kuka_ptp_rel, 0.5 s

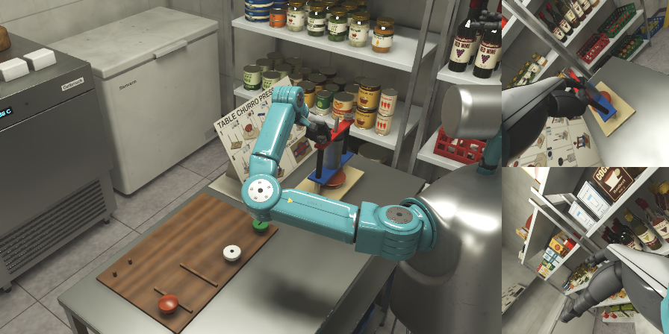R joints 93 43 -7 127 35 -106 120, 499 -317 547, 86 50 3, 50 -86 -2, 96, tips 15 -12 123, 21 106 124, 4 106 125. L joints 100 49 -60 96 103 -83 -17, 531 193 233, 0 0 -100, -41 91 0, 0, tips 33 -78 95, 32 -115 119, 6 -41 64. Torso joints 210. Base. Camera -438 817 991, 74 -33 -59, -41 -91 0

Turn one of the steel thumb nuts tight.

R: PTP_REL {A1 -0.16, A2 0.02, A3 0.03, A4 -0.10, A5 -0.04, A6 0.18, A7 -0.05}
L: PTP_REL {A1 -0.43, A2 1.34, A3 0.51, A4 -0.23, A5 0.65, A6 -0.52, A7 -1.45}
L: SET_index({index_x -1.7, index_y 3.8, index_z 1.0})
